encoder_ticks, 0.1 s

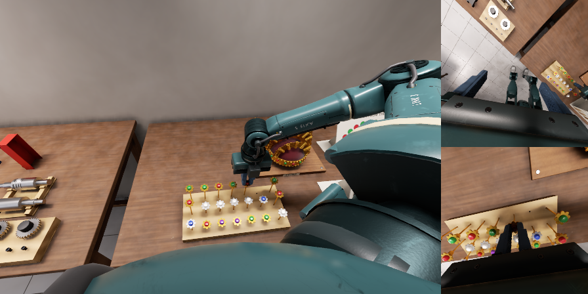R joints 84 75 -117 120 -108 62 -101, 329 -325 115, 0 2 -100, -48 -88 -2, 14. L joints 123 41 -97 92 -65 103 -128, 450 201 484, 0 0 -100, 0 -100 0, 110. Torso joints 458. Base. Head -36 46. Camera 95 -47 638, 57 -41 -72, -58 -81 0
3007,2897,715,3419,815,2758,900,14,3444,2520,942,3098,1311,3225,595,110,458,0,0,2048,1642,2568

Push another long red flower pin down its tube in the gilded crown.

3035,2920,736,3445,842,2802,889,0,3445,2520,942,3098,1311,3225,595,110,458,0,0,2048,1644,2567
